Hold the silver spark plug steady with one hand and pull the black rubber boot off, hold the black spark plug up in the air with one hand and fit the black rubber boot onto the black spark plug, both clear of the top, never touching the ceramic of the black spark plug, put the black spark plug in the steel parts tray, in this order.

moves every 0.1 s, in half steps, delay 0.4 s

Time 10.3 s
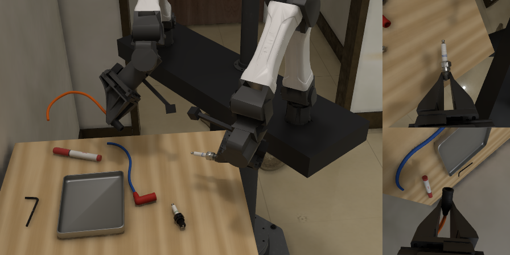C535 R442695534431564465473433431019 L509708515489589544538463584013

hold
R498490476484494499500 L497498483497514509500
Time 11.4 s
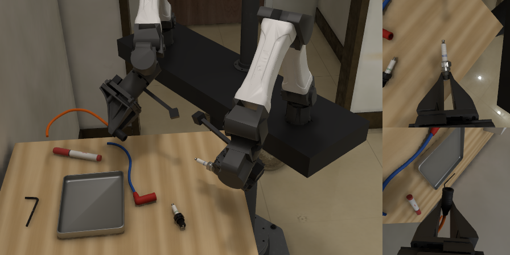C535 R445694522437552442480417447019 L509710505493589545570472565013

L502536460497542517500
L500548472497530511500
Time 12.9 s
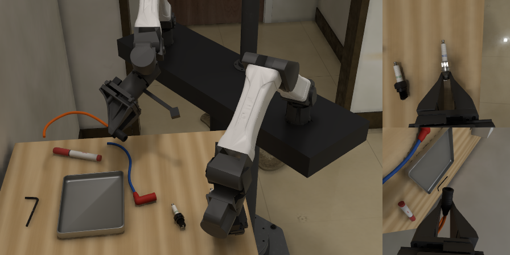C535 R446692519438548437481414453019 L508724489497591542599497512014

L417446456449486495500
L409466453445482494500
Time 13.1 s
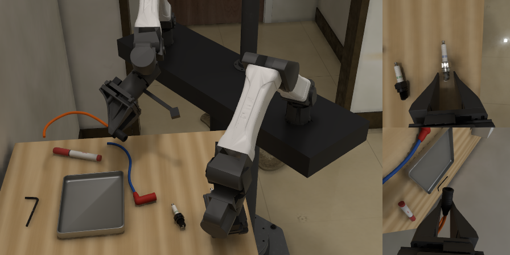C535 R446693520438549438481414452019 L508722490498590543599497512036

L419492460455484492500
L442510474472490492500
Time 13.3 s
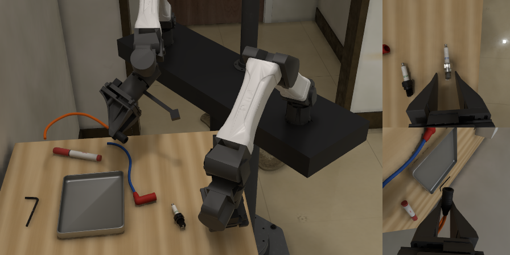C535 R446694520438550439481415450019 L504716488498593537599497514044

L467512485484494496500
hold
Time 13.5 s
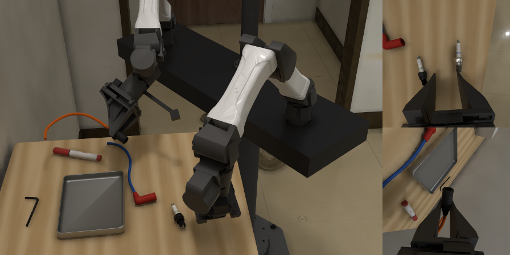C535 R446694520438550439481415450019 L497713484499598521598496520044

hold
hold
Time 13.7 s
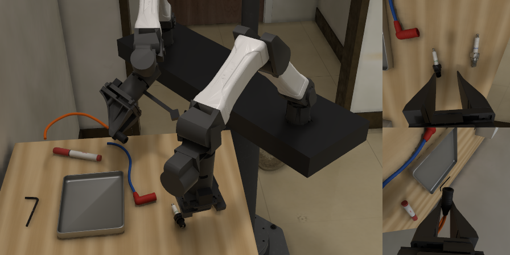C535 R446694520438550439481415450019 L491713481501599511597496524044

L499532501499498496503
L500550506498498493504
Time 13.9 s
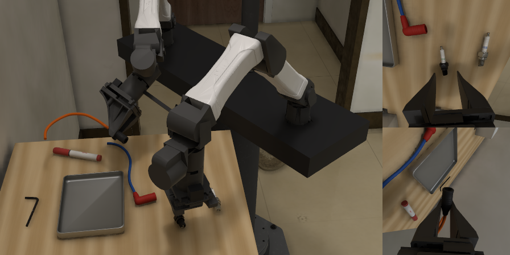C535 R446694520438550439481415450019 L488713480502600504596497526044

L500562508
L502562507500500494500
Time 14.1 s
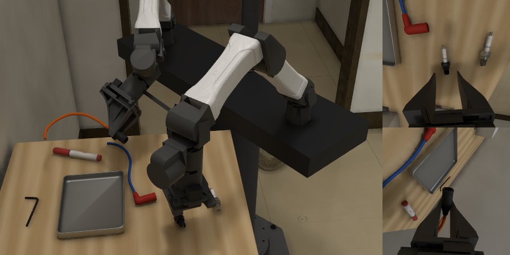C535 R446694520438550439481415450019 L487713480502600504596497526044

L501558504
L500550506
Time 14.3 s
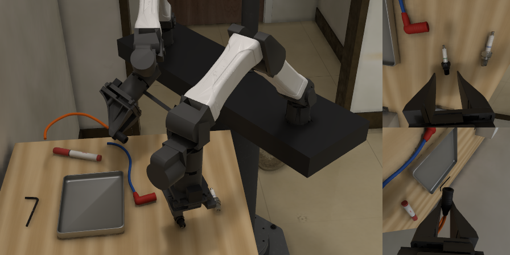C535 R446694520438550439481415450019 L487715480502600503596497527048

L500540506501498496500
L501530504
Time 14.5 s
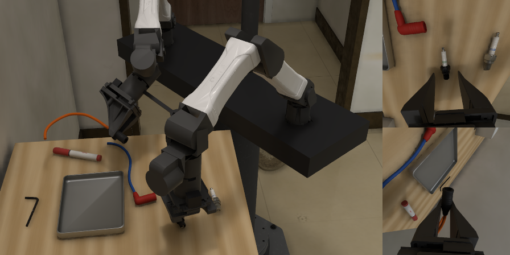C535 R446694520438550439481415450019 L487720480504600503596496527048

L501524504
hold
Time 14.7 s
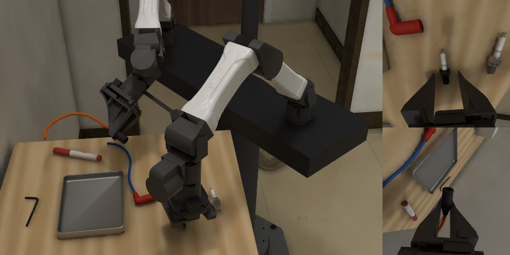C535 R446694520438550439481415450019 L487724480504600503596495527048

hold
L496510501500502497486
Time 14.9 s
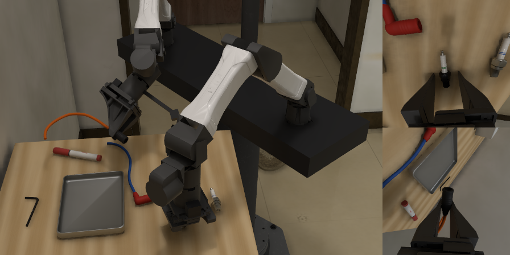C535 R446694520438550439481415450019 L487726480505600503596495527048

L494506500499502499460
L494504497499502499461
hold
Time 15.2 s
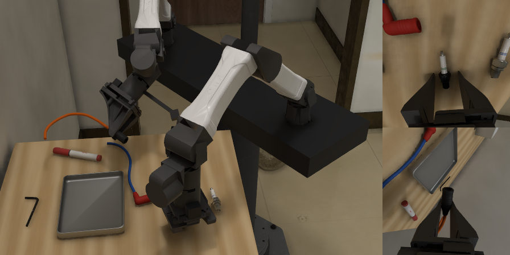C535 R446694520438550439481415450019 L487726480505600503596495527048

hold
L496500499
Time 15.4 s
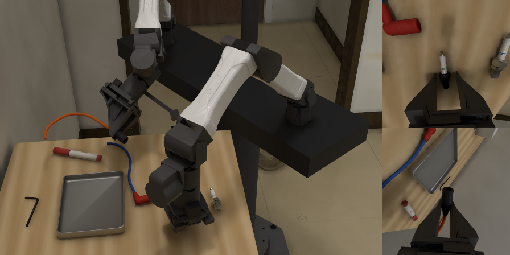C535 R446694520438550439481415450019 L487726480505600503596495527023

L493472496496500501500
L490442499494498503500
L483418514499490504500
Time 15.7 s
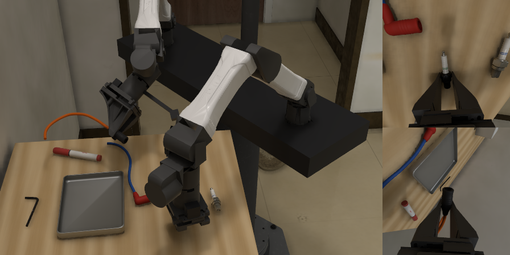C535 R446694520438550439481415450019 L487726480505600503596495527023

L472406534504480504500
L463410559510466504500
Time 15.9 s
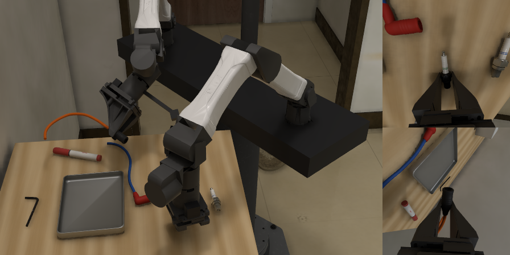C535 R446694520438550439481415450019 L487725480505600503596495527023

L459422580511456503500
L455430590514448500500
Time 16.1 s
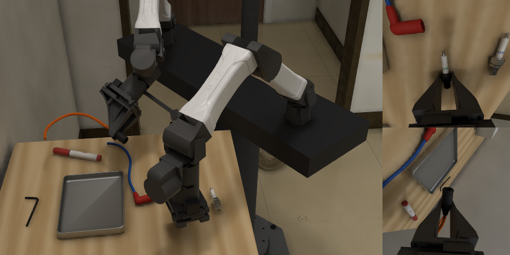C535 R446694520438550439481415450019 L486720481505600504595494529023

L456436594517448500500
L457446587517454500500
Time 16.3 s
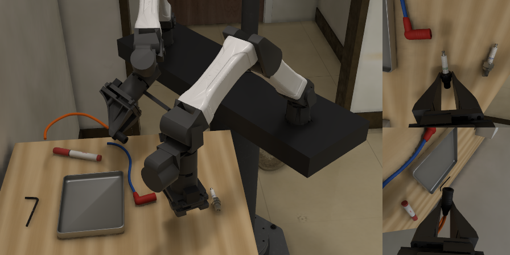C535 R446694520438550439481415450019 L483714487505600508592492539023

L462454577514462500500
L465462553508476500500
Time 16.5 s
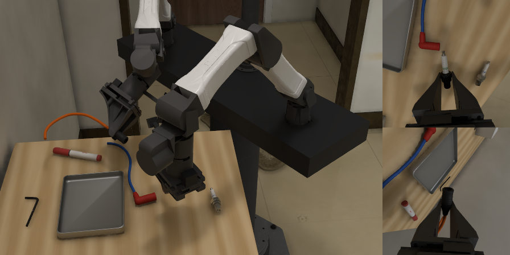C535 R446694520438550439481415450019 L479708494503599513584491554023

L471466533503488503500
hold
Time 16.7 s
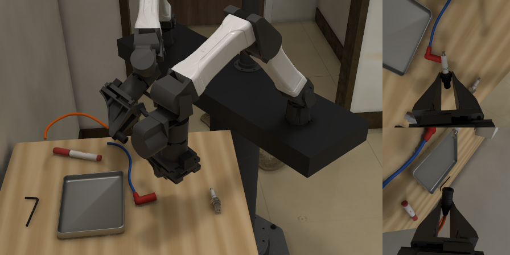C535 R446694520438550439481415450019 L475704501501599517576489564023

L487474507
hold
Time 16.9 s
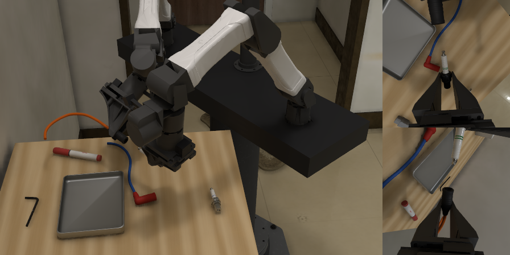C535 R446694520438550439481415450019 L472702507499598521568485571023

hold
R506510497500502500500
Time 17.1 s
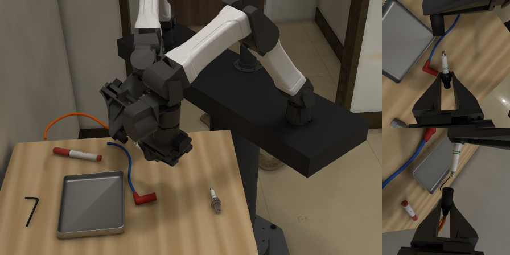C535 R446694520438550439481415450019 L470701509499598522566484573023

R515506493499504499500
R517506491
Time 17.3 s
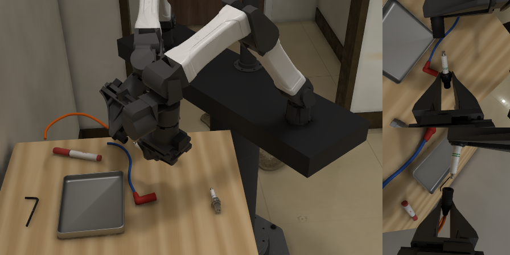C535 R446694520438550439481415450019 L470701509499598522566484573023

R518504490499504499500
R515500490497504500500
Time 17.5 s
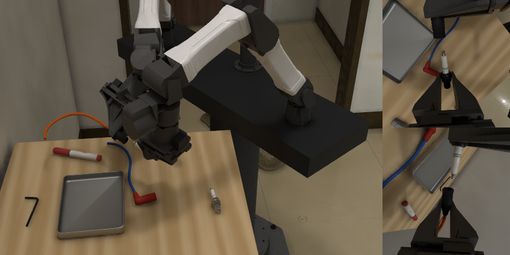C535 R446695520439550439481415450019 L470701509499598522566484573023

R513498490497504500500
hold
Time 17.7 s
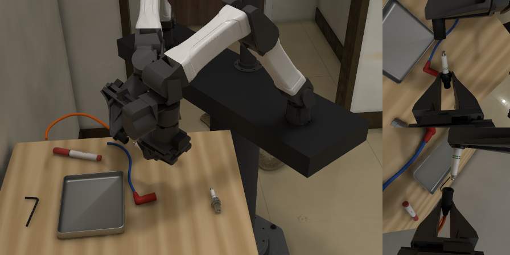C535 R448695520438550439480415451019 L470701509499598522566484573023

hold
hold
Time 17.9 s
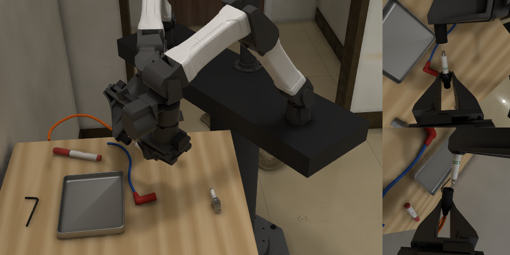C535 R449695519438550439479415451019 L470701509499598522566484573023

hold
R503504494499500499500
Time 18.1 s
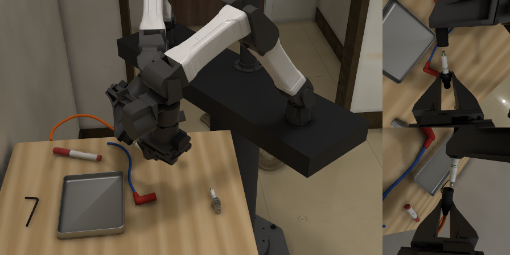C535 R450695519438550439479415452019 L470701509499598522566484573023

R506504491499500496500
R508504489499498496500
hold
R507502493
hold
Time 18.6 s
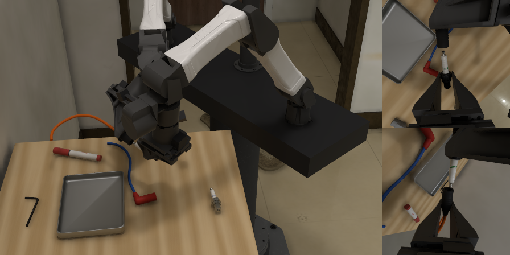C535 R450695519438550439479415452019 L470701509499598522566484573023

hold
R508502491
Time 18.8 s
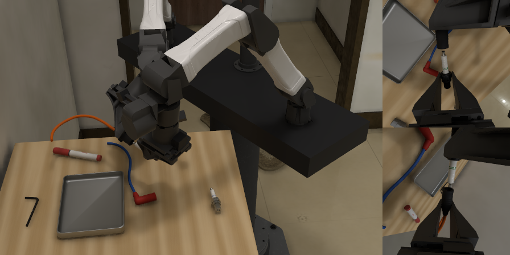C535 R450695518439550439478415452019 L470701509499598522566484573023

R511500489
R511500486499500499500
R513504487499502499500
R515506487500502500500
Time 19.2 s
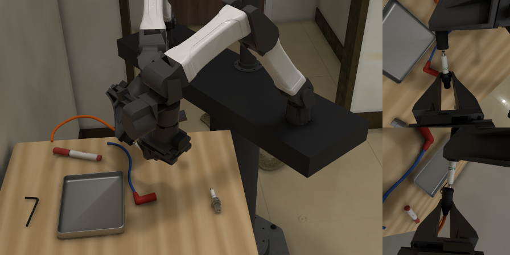C535 R450694518439550439478415452019 L470701509499598522566484573023

R515506487
R515504487
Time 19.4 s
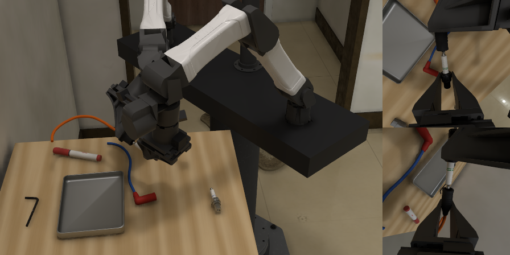C535 R451694517439550439478415453019 L470701509499598522566484573023

R514502488
hold
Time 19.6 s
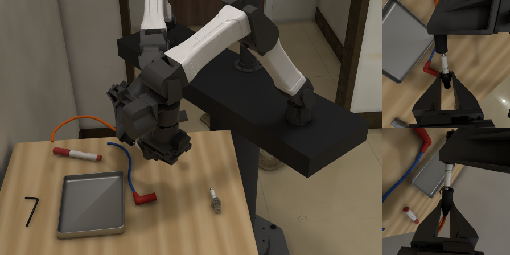C535 R451694517438550439477415452019 L470701509499598521566484573023

hold
R517516497503496497500 L482472502497498511500
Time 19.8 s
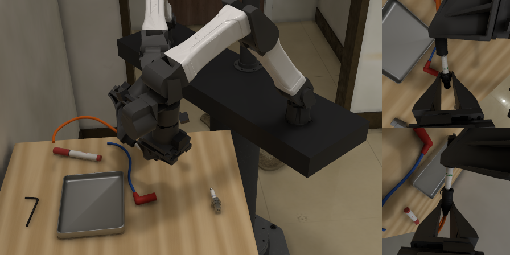C535 R453695516439550439478415452019 L470701509499598521566484573023

R527530501508492497500 L469466498496498516500
R535536501510488496500 L466464501496500518500
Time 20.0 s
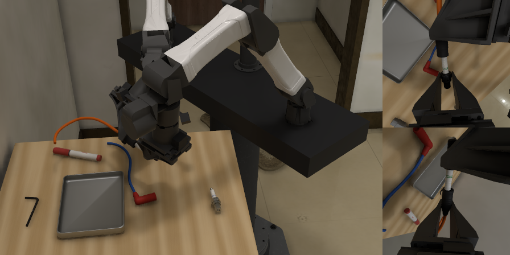C535 R453695516438551440478415452019 L470701509499598521566484573023

R544536501510486496500 L460462503497500520500
R552522489504484493500 L459460511499502521500
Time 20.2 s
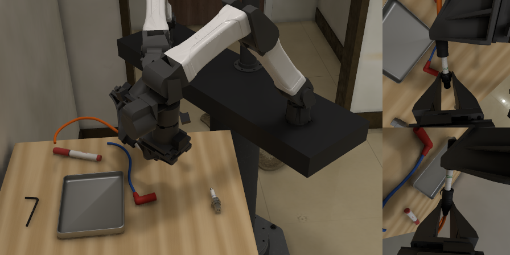C535 R453695516439551440478415451019 L469700509498598521566485574023

R559510479497484492500 L459460519502502521500
R559508479497484492500 L461460520503502520500
hold
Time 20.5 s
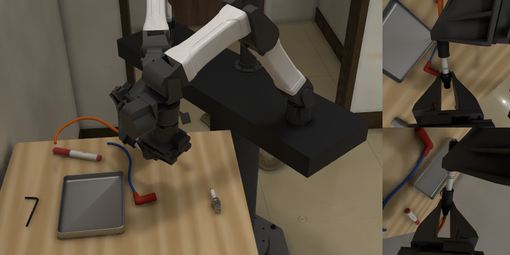C535 R453695516439551439478416451019 L469700509498598521566485574023

hold
R556510482
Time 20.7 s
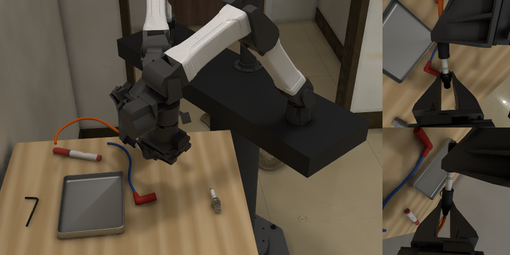C535 R454694515440551438478415452019 L469700509498598521566486573023

R559508479 L461462520
R575502472493478490500 L452458526505506524500
R598494462488472486500 L441450538505510530500
R646492453486460478500 L420438559512514539500
R700492443483448469500 L398424582519518549500
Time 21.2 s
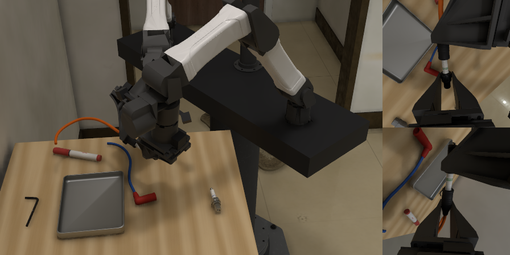C535 R454694515440551439478415452019 L469700509498598521566486574023

R750490444480434464500 L380408606525522560500
R793486448480420458500 L362390631532526570500
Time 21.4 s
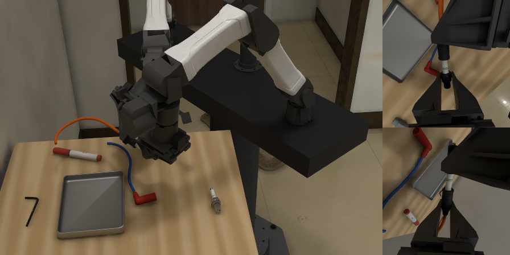C535 R454694515440551438478415452019 L468700509497598521567486573023

R830482450478408454500 L350378652539530577500
R863478454477398449500 L338364669544534584500
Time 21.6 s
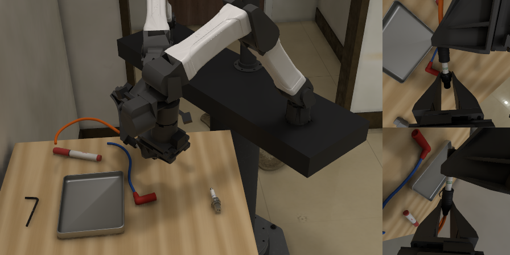C535 R456694513441551437477415453019 L468699509496598520568487573023

R888474456475392445500 L332352685549536590500
R907474460475386442500 L325344695551538594500
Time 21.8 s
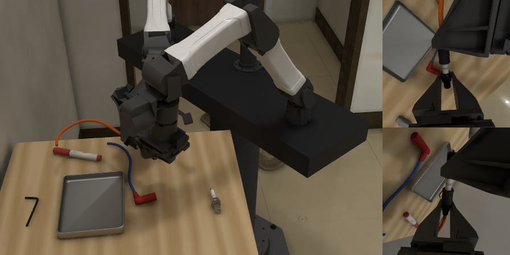C535 R457694513442551436477415454019 L467699509496598520568488572023

R908478464477388444500 L323342696552538595500
R904482466479390444500 L326344694552538593500
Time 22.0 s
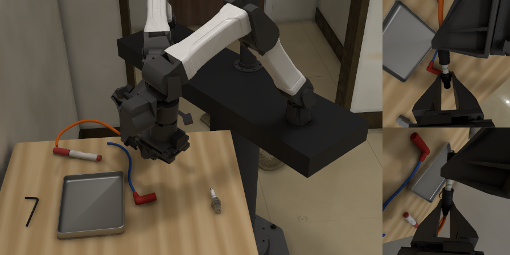C535 R458694513442551436477415454019 L467699509495598520568489572023

R500500500500500500500 L501500499500500500500
hold
